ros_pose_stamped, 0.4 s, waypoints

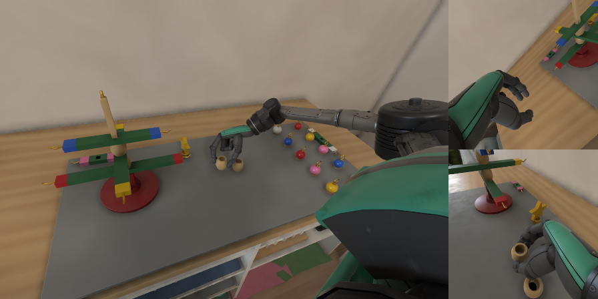R 475 -391 58, -27 51 -82, 89 46 0, 30, tips 15 24 125, 24 69 125, 6 68 125, -10 41 58, -22 41 52. L 524 200 308, 0 -1 -100, -85 52 -1, 26, tips 15 -27 124, 24 -67 125, 6 -68 125, -10 -40 66, -22 -39 60. Base. Head -40 34. Camera 134 -57 520, 54 -53 -65, -64 -77 10
right_pose: {position: {x: 0.4748, y: -0.3912, z: 0.0582}, orientation: {x: -0.496, y: -0.815, z: -0.154, w: 0.258}}
right_gripper: {position: 0.0296}
right_thumb: {thumb_x: 0.0151, thumb_y: 0.0240, thumb_z: 0.1245}
right_index: {index_x: 0.0241, index_y: 0.0687, index_z: 0.1254}
right_middle: {middle_x: 0.0063, middle_y: 0.0684, middle_z: 0.1254}
right_ring: {ring_x: -0.0099, ring_y: 0.0411, ring_z: 0.0576}
right_little: {little_x: -0.0218, little_y: 0.0411, little_z: 0.0522}
left_pose: {position: {x: 0.5244, y: 0.1997, z: 0.3081}, orientation: {x: -0.488, y: 0.873, z: -0.003, w: 0.001}}
left_gripper: {position: 0.0256}
left_thumb: {thumb_x: 0.0152, thumb_y: -0.0268, thumb_z: 0.1240}
left_index: {index_x: 0.0237, index_y: -0.0670, index_z: 0.1253}
left_middle: {middle_x: 0.0060, middle_y: -0.0677, middle_z: 0.1254}
left_ring: {ring_x: -0.0098, ring_y: -0.0404, ring_z: 0.0657}
left_little: {little_x: -0.0215, little_y: -0.0386, little_z: 0.0598}
base: {forward: 0.0000, left: 0.0000, turn_left: 0.000}
head: {pan: -0.698, tilt: 0.599}

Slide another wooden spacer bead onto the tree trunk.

right_pose: {position: {x: 0.4898, y: -0.3512, z: 0.1437}, orientation: {x: -0.496, y: -0.815, z: -0.155, w: 0.258}}
right_gripper: {position: 0.0160}
right_thumb: {thumb_x: 0.0157, thumb_y: 0.0324, thumb_z: 0.1230}
right_index: {index_x: 0.0236, index_y: 0.0650, index_z: 0.1255}
right_middle: {middle_x: 0.0062, middle_y: 0.0645, middle_z: 0.1243}
right_ring: {ring_x: -0.0100, ring_y: 0.0410, ring_z: 0.0577}
right_little: {little_x: -0.0215, little_y: 0.0412, little_z: 0.0521}
left_pose: {position: {x: 0.5239, y: 0.1999, z: 0.3078}, orientation: {x: -0.488, y: 0.873, z: -0.004, w: 0.001}}
left_gripper: {position: 0.0257}
left_thumb: {thumb_x: 0.0156, thumb_y: -0.0259, thumb_z: 0.1245}
left_index: {index_x: 0.0237, index_y: -0.0673, index_z: 0.1258}
left_ring: {ring_x: -0.0099, ring_y: -0.0405, ring_z: 0.0655}
left_little: {little_x: -0.0213, little_y: -0.0386, little_z: 0.0599}
base: {forward: 0.0003, left: -0.0001, turn_left: 0.001}
head: {pan: -0.698, tilt: 0.598}
